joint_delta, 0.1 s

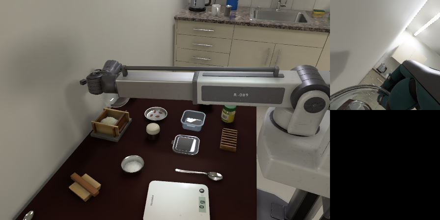R joints -11 85 263 -81 -88 95, 836 -68 238, 14 -68 -72, 16 -71 69, 0, tips 15 39 122, 23 52 120, 7 52 121, -8 29 64, -17 31 56. Torso joints 625. Base. Camera 203 786 768, 32 -74 -58, -92 -40 0

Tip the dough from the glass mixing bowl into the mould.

R499501500501499499500t507538474i496479490m498484491r500500498l501500501
